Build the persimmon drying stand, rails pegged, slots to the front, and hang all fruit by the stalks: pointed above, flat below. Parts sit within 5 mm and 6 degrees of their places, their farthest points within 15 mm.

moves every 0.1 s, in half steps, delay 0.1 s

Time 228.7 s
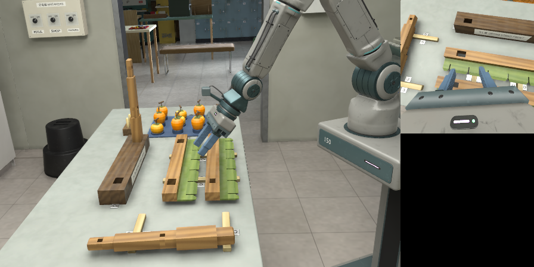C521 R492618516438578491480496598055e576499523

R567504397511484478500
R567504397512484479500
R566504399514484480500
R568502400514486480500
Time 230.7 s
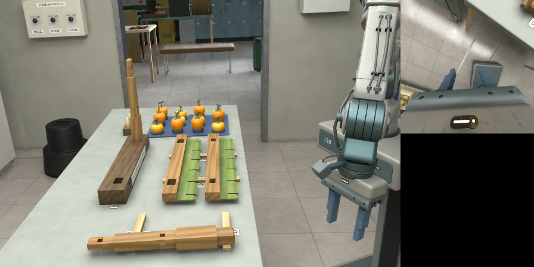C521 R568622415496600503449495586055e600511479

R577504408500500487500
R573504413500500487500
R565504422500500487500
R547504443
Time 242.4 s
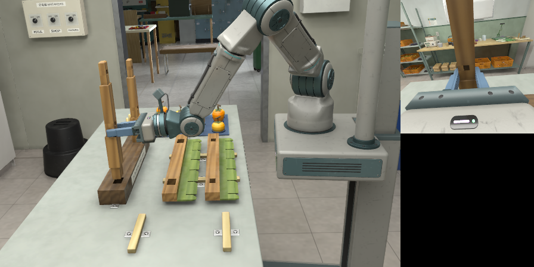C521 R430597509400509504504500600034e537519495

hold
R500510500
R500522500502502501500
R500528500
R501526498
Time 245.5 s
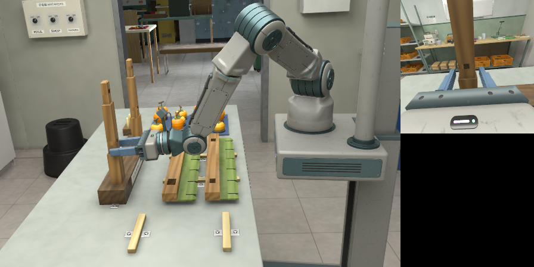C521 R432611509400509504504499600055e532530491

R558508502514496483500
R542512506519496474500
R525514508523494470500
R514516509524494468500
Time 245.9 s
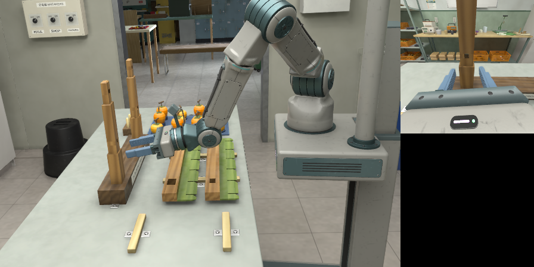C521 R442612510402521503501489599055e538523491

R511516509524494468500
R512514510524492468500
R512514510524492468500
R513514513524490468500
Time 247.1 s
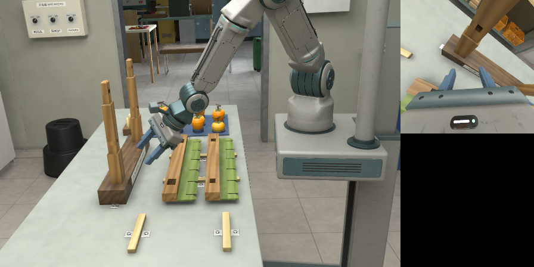C521 R451621517433575503455457578055e541506509

R517512520516474472500
R518512523515474473500
R521512525513472475503
R521510531512472473500
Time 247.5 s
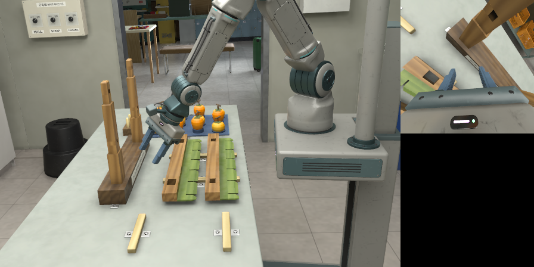C521 R454623520447585501436459565055e536501521

R523508535512472473500
R526508537510472472500
R530510538509470474500
R532508543509470474500
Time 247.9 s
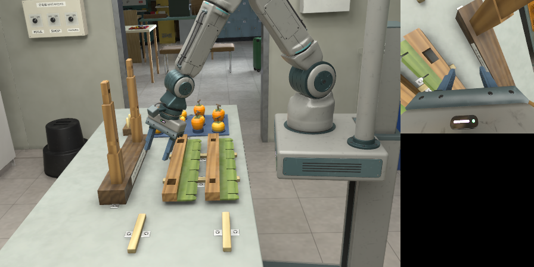C521 R459625528466594499416470544058e531499538

R532508545506470474500
R534508547506470474500
R536508551505470473500
R536508551506470474500
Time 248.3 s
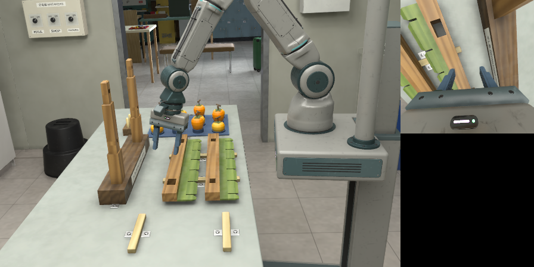C521 R466627537483599498404484523058e528499553

R533506548505472475500
R525504536504478480500
R516502524503486487500
R509502511
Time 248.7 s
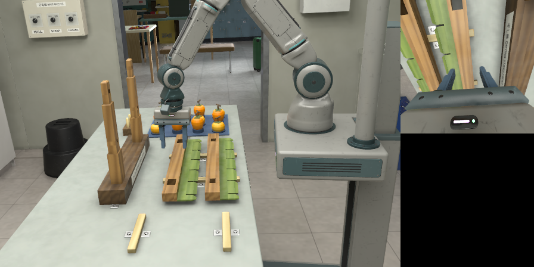C521 R472628545498600499400498507058e526500563

R505502504501498498500
hold
hold
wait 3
R500502500
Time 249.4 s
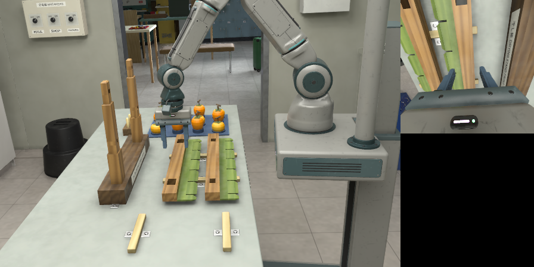C521 R473628546501600500400501504058e526501563

hold
hold
hold
R500522500
R500546500
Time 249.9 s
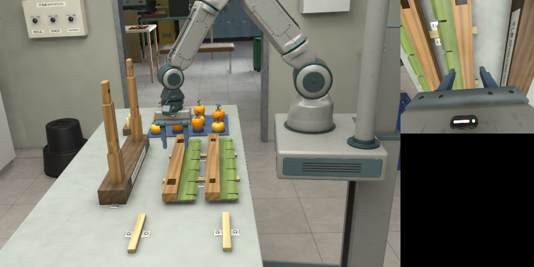C521 R473628546501600500400501504058e525501563

R498560499
R498556499
R500546500
R502536501
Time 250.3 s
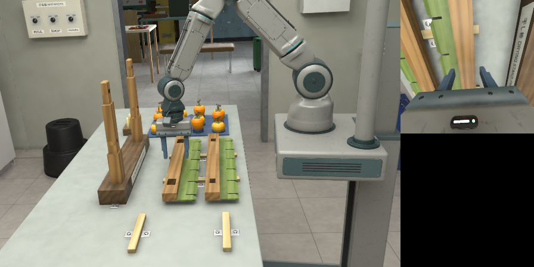C521 R473638546501600500400501504058e519506562

R500520500
hold
hold
hold
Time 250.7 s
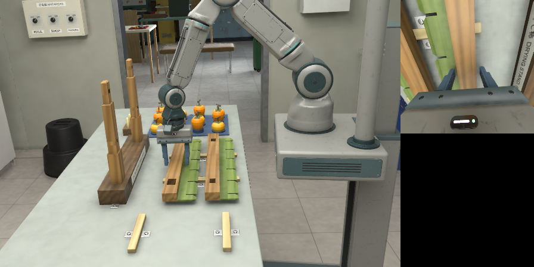C521 R473643546501600500400501504058e516509562

R500500500499500502460
R500500500500500500460
R500500500500500500460
hold
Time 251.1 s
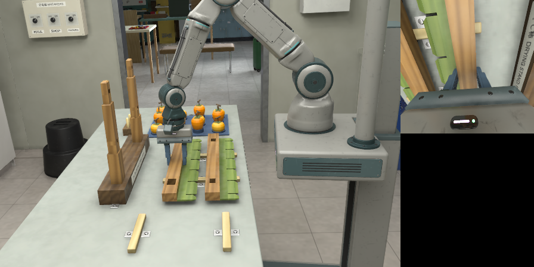C521 R473643546501600500400501504040e516509562

hold
hold
R500478500
R497452500
R487418503501502498500
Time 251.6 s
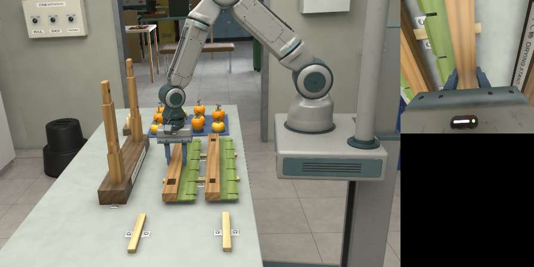C521 R473642546501600500400501504040e516509562

R479398503503502497500
R466388506505504497500
R461388506507504495500
R456390505508504494500
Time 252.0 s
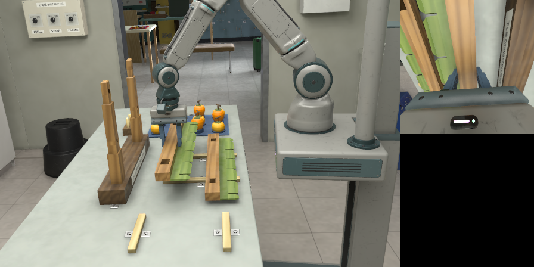C521 R469624547502600502400502505040e526501563

R455390507507504495500
R455390507504504495500
R455390507503504497500
R452392504498500499500
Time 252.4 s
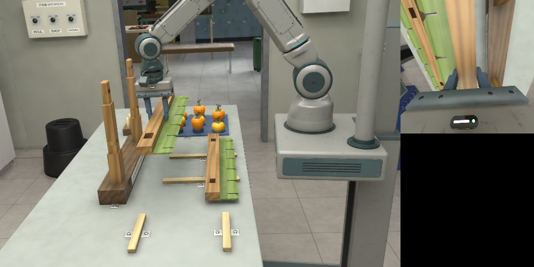C521 R460601548506600506400505508040e530498562

R450394500496498502500
R450394497492496504500
R451392496492496504500
R454390496493496505500
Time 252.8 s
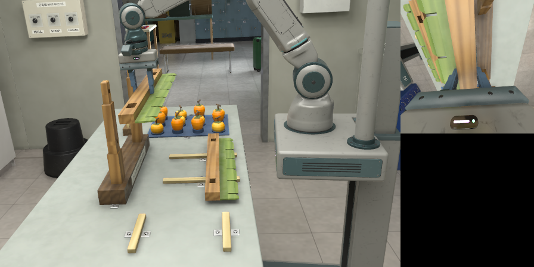C521 R450580548505600504400505507040e530498563

R459394497495496506500
R456418497498496506500
R449450499499498504500
R453482500
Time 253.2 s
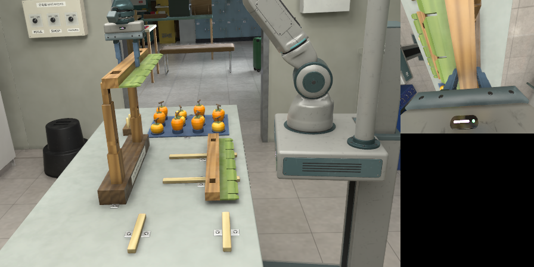C521 R442561547502600500400502504040e526500562

R466500500
R484502500
R494500501
hold
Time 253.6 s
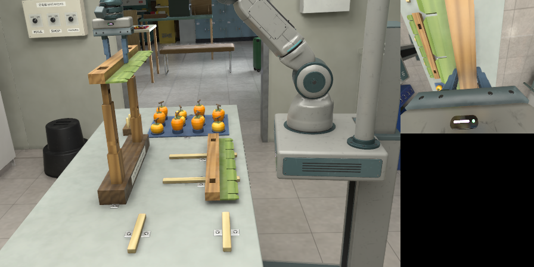C521 R433558547501600500400501504040e519506561

hold
R502498501
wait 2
R500510500
R500524500499498502500
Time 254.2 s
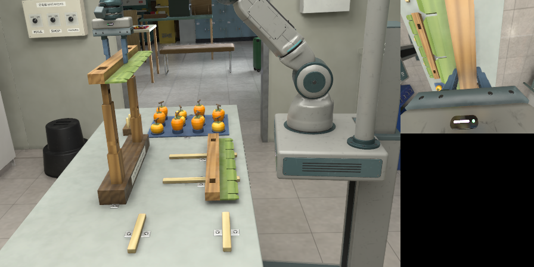C521 R433558547501600500400501504040e519506561

R502536501
R502542501
R500552500
R500558500
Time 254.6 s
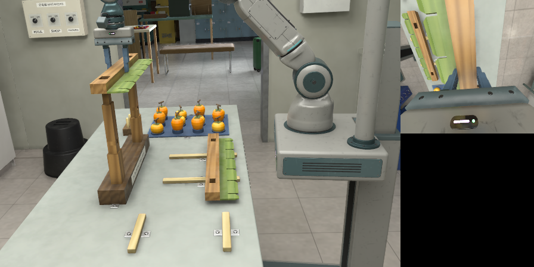C521 R433564548500600499400500503040e520505562

R502550501
R503534500
R501522498
R500518500
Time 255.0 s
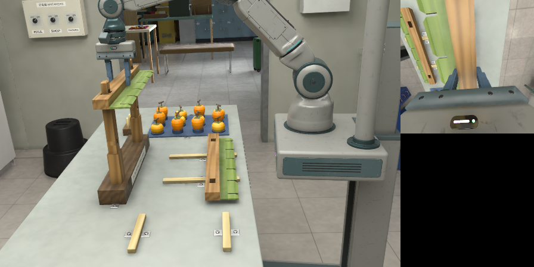C521 R433575547500600499400500503040e519506563

hold
hold
hold
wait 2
R500516500
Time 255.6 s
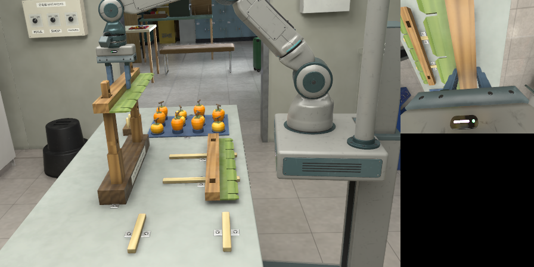C521 R433577547500600499400500503040e519506563

R500536500
R500560500
R500570500
R500578500
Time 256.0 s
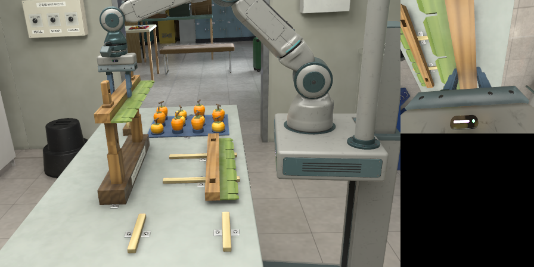C521 R433586547500600499400500503040e518507564

R500578500
R500578500
R501572498
R500558500
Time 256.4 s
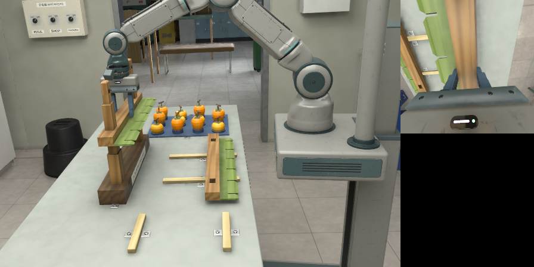C521 R433602547500600499400500503040e514511564

R500542500
R502528501
R500518500
R500508500
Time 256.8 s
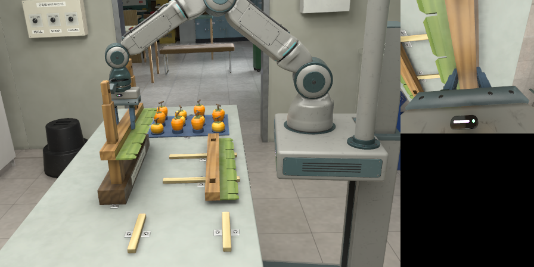C521 R433611547500600499400500503040e511514564

hold
hold
R500502500500500500515
hold
R500502500
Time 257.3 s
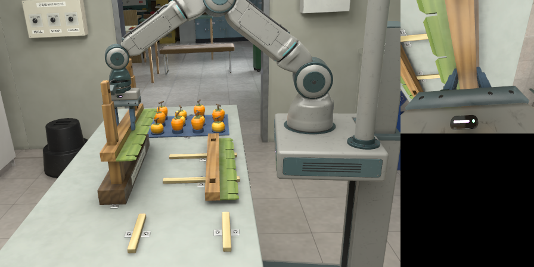C521 R433611547500600499400500503053e511515564

hold
hold
hold
R503482500
R508464499499502502500
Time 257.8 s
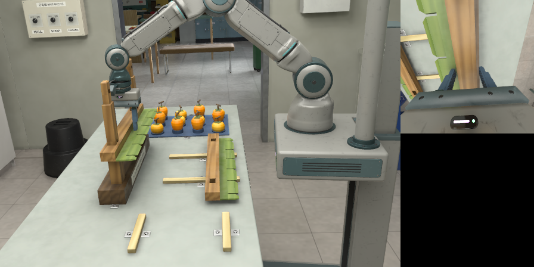C521 R433612547500600499400500503055e511515564

R531452497495506509500
R556458495493512515500
R582478493494510516500
R596504491497502510500
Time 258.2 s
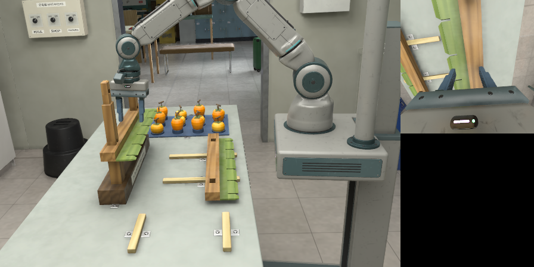C521 R439604547495600497400495508055e519506565

R601526491500494503500
R602536494503492500500
R603542495504490498500
R602544497504492495503
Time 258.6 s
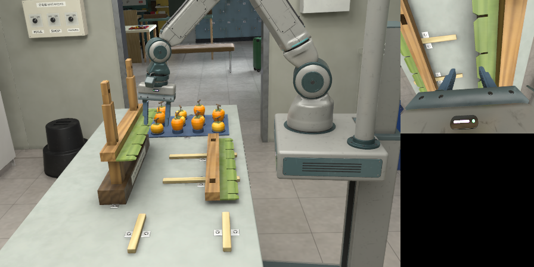C521 R461609545490599497401490506055e533496564

R601544498502494494500
R599546500502496494500
R599548500502498491500
R598548501502502491500
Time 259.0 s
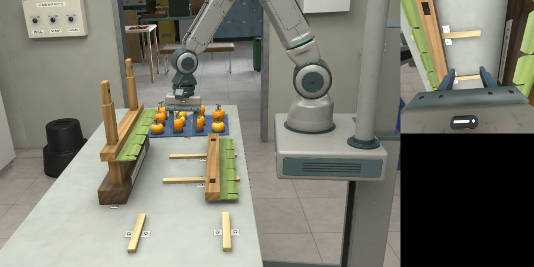C521 R479617545493600498400493502058e540492562

R590546502501504490500
R580542501499502492500
R557530501501502493500
R534518500
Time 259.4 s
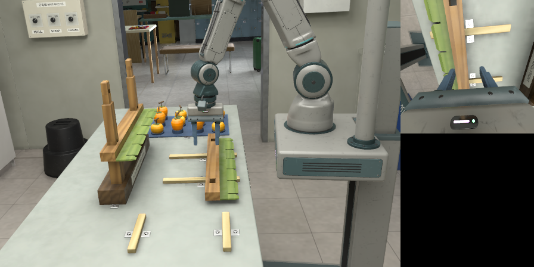C521 R499627545499600499400499503058e541491561

R516508500
hold
hold
hold
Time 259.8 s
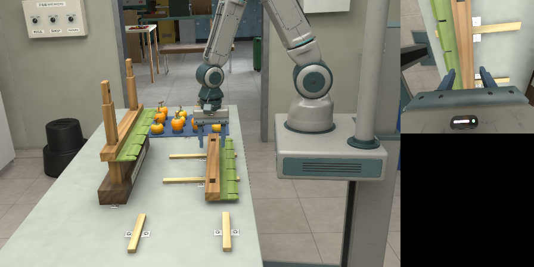C521 R503628545500600500400500504058e541491560

R500522500
R500544500
R501558498
R500556500
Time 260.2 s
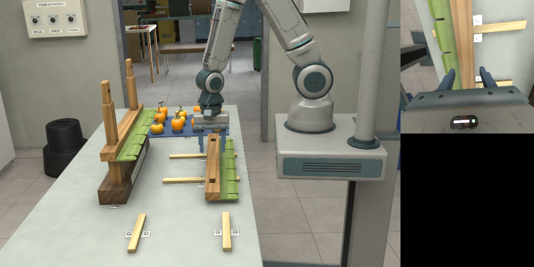C521 R503633545500600500400500504058e536494560

R500546500500500500500
R500534500
R500518500
hold
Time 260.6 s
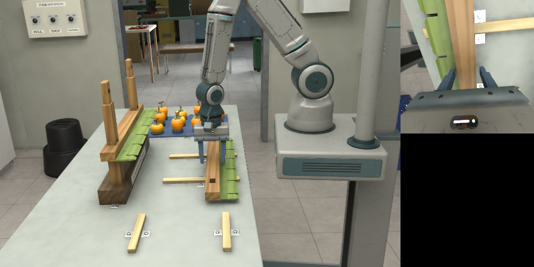C521 R503643545501600500400501504058e527499556

R500500500
hold
R500500500500500500460
R500500500500500500460
R500500500500500500460
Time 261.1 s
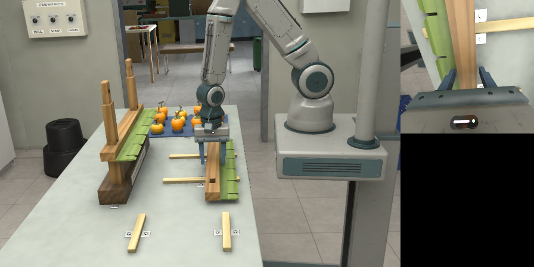C521 R503643545501600500400501504057e526500556

R500500500500500500490
R500500500500500500490
R500500500500500500490
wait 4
R497480500
R494458501
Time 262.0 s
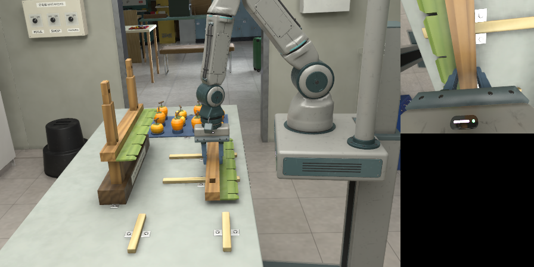C521 R503643545501600500400501504040e526500556

R482432500502500501500
R467416501504502501500
R445410501506504502500
R431414502507504504500
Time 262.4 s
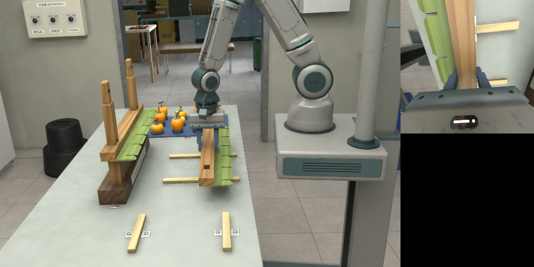C521 R499631545500600501400500504040e536494559

R423418501507504504500
R423418501507504504500
R425416500506504502500
R426416501
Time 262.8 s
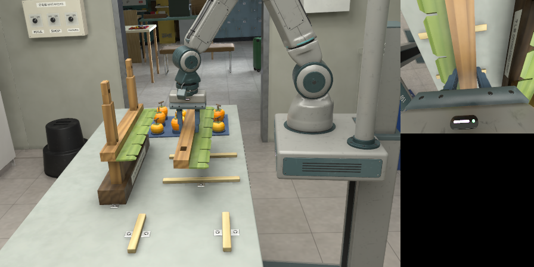C521 R483612546498600507400497507040e543490559

R428418499501502498500
R429416501500502497500
R430414496497500495500
R431414495494498495500
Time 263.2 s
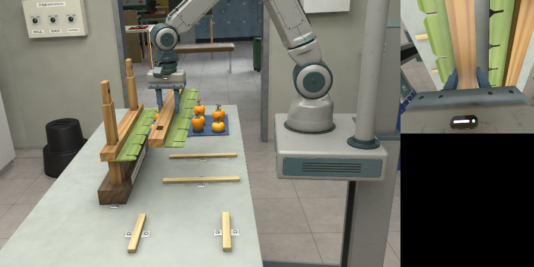C521 R468595545499600508400499508040e542491559

R433414496494498495500
R435412500494498495500
R438410503494498498500
R440410507494496501500
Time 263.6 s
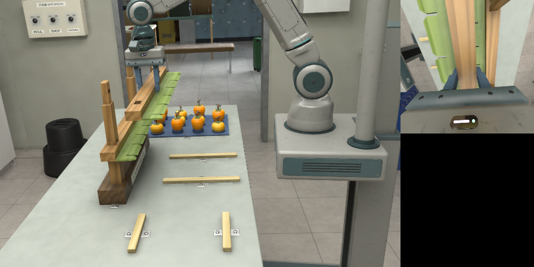C521 R454577545503600503400503506040e536494561

R440408510496496502500
R440412512496496505500
R437436510
R438464508497498503500
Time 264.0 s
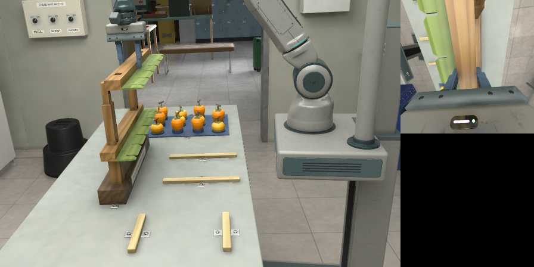C521 R442560547501600500400501503040e529498562

R449490505
R465502502
hold
R497500500
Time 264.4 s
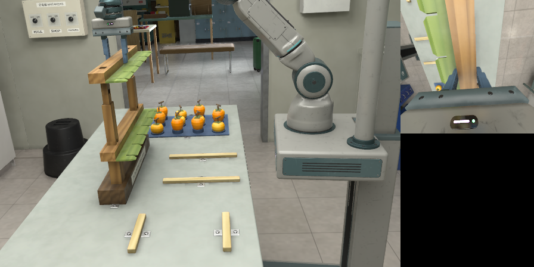C521 R432558547501600499400501503040e519506561

hold
hold
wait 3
R500508500
R502516501
